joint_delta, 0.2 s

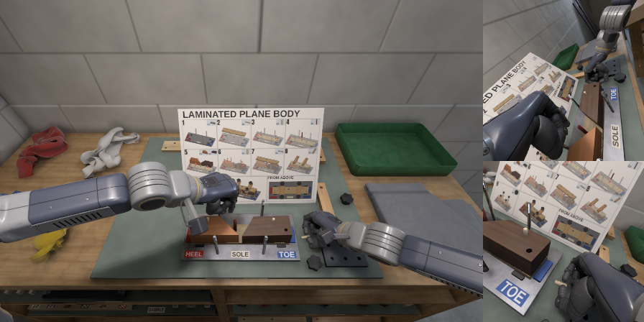R joints 75 74 -128 109 31 -25 69, 416 -190 10, -3 34 -94, 99 11 0, 1, tips 18 35 107, 19 58 108, 6 44 74, -10 40 66, -21 39 60. L joints 48 79 -101 115 61 -40 24, 429 29 143, 7 -16 -99, -61 78 -16, 0, tips 21 -44 80, 17 -48 125, 6 -43 74, -10 -41 66, -22 -39 60. Torso joints 642. Base. Head 0 46. Camera 113 0 645, 69 0 -72, 0 -100 0

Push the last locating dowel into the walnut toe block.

R498503499498507503500499t500501500i500495500m500500500r500500500l500500500 L500501501501501499501500t501500501i500500500m500500500r500500500l500500500 B500500500
